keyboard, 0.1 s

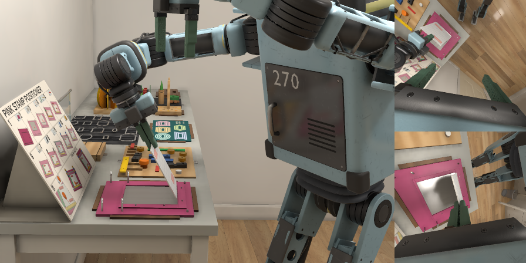R -103 356 1235, 47 88 3, 88 -47 5, 1. L -45 97 1072, 0 100 0, 55 0 -84, 110. Base. Camera 1325, 1 25 97, 100 -4 0

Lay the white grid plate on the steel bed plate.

R> a1 f2 w1 x1
